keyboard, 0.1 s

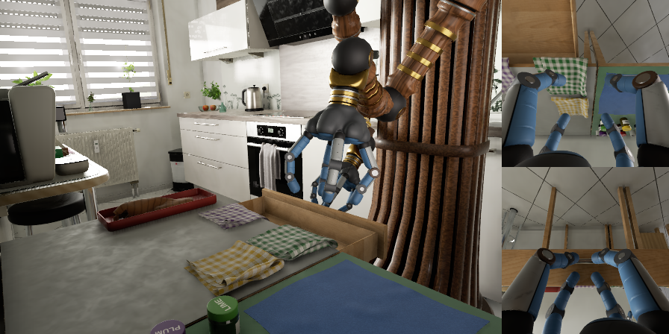R 227 398 1101, -60 66 -45, 5 -53 -84, 41, tips 0 -30 179, 30 0 179, 0 30 179, -30 0 179. L 145 213 689, -24 95 -18, 96 21 -17, 104, tips 0 62 179, 62 0 179, 0 -62 179, -62 0 179. Base. Camera 1100, -1 22 98, 100 5 0

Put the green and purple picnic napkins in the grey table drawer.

R> d1 r12 w1 i2 l2 x1
